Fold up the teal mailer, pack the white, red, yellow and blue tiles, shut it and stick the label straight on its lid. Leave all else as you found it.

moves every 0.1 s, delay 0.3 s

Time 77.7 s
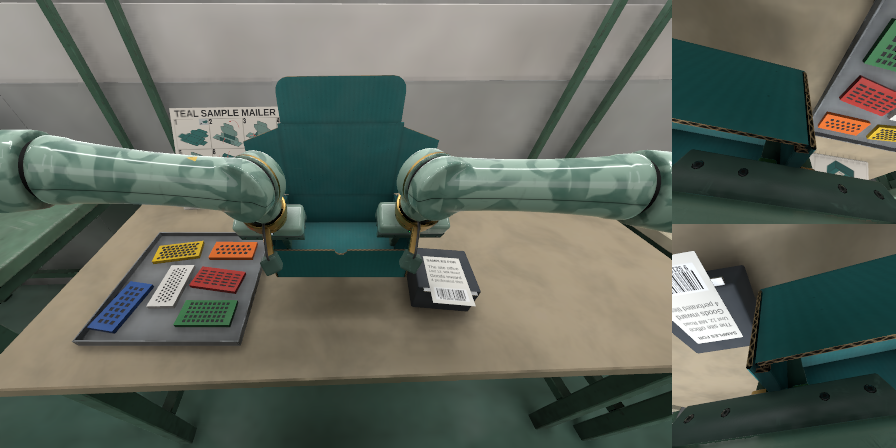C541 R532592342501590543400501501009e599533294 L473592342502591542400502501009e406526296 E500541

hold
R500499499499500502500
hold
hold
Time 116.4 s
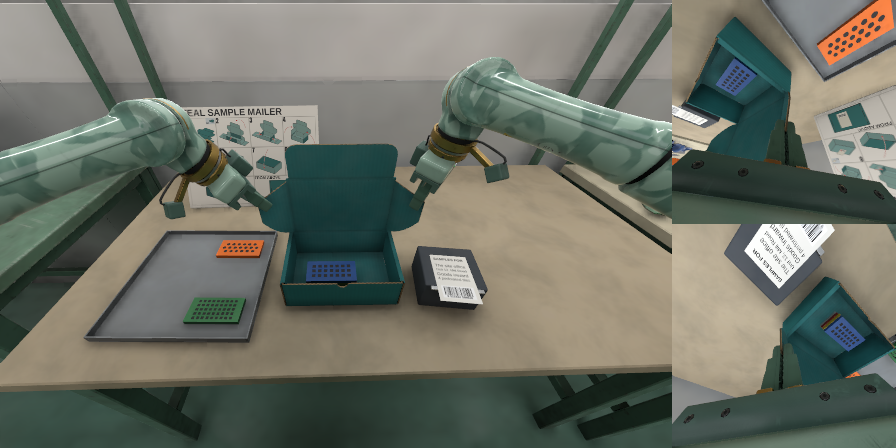C541 R540576350487597519428504430002e602533293 L466575350538581544429495570002e387540285 E500541

R485506486510536507500 L515509486510465494500
R487507488511528506500 L512510488512472494500
R492509489513518505500 L508511489513482495500
R497511488514509502500 L503512489514492497500
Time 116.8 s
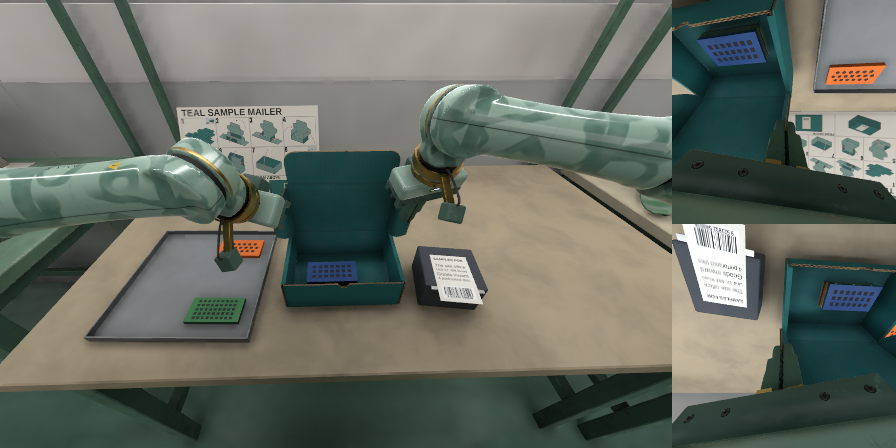C541 R533579343497593535401503484002e600528293 L473577343510573568402497518002e399536294 E500541

R500512489514502500500 L500513489515499499500
R500511490513499499500 L498513490514501500500
R501509492509499499500 L499510493510501500500
R501505496504500499500 Le502504501
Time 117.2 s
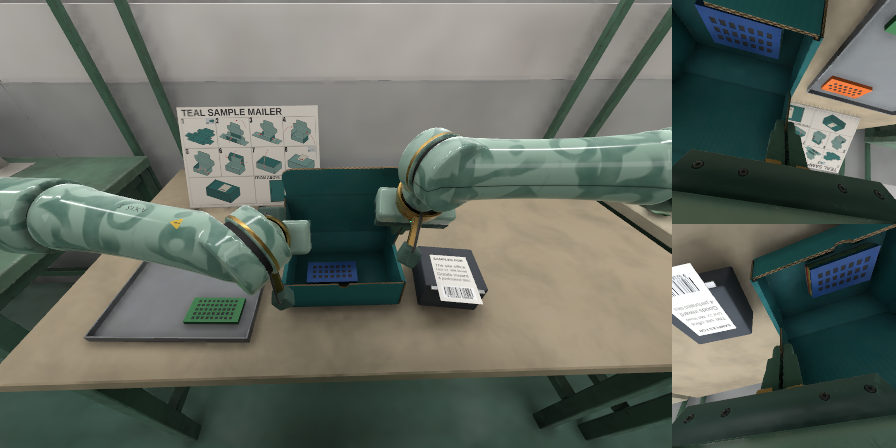C541 R530583338501583555400498505002e600529293 L476582338498556583400502496002e406541298 E500541

L499502499
hold
hold
R500500500499500500514
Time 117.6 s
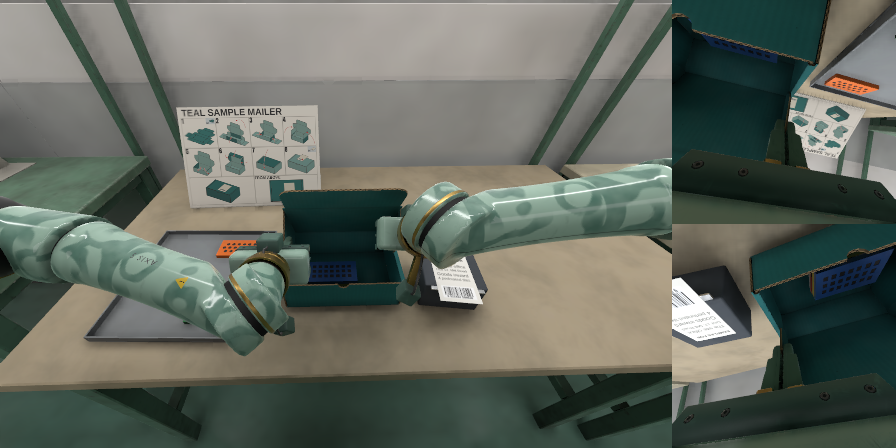C541 R530586336501576565400498504002e601531293 L476584336499544590400501498002e407544298 E500541

hold
hold
hold
R500492493500500499500
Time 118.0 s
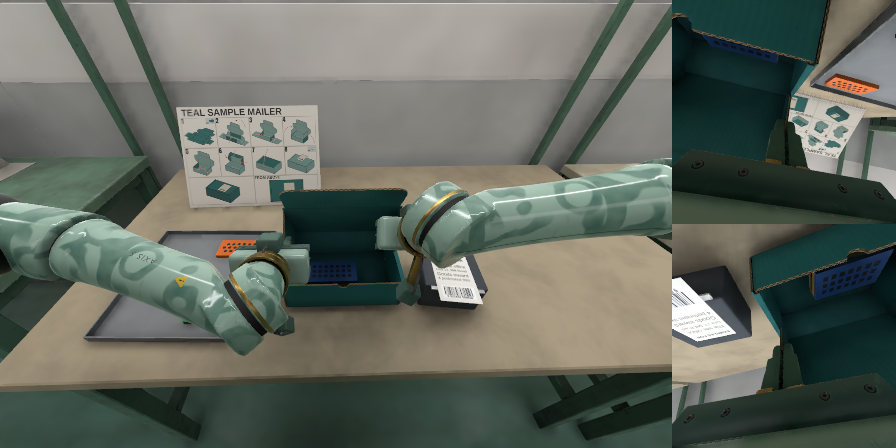C541 R530586336500576565400498503016e601531293 L476584336499544590400502498002e407544298 E500541

R501479482500498499500
R510471479497492495507
R526471486492483488500
R535473495488475482509
